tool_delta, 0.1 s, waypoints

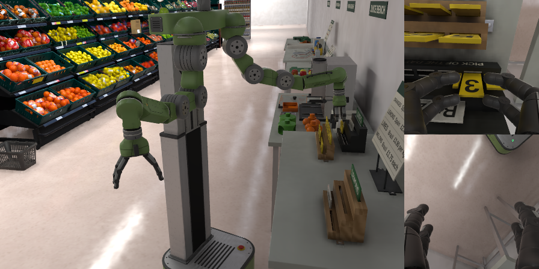R -237 535 1071, 0 100 0, 95 0 31, 126, tips 18 -74 147, 18 74 147, -18 74 147, -18 -74 147. L 734 639 1890, 8 100 -5, 24 3 97, 31, tips 18 23 131, 18 -24 130, -18 -24 131, -18 25 131. Base. Camera 1601, -2 34 94, 100 4 0

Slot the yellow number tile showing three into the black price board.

R500500500500500499500 L501499506t500500500i500500500m500508497r500493497 B500500500
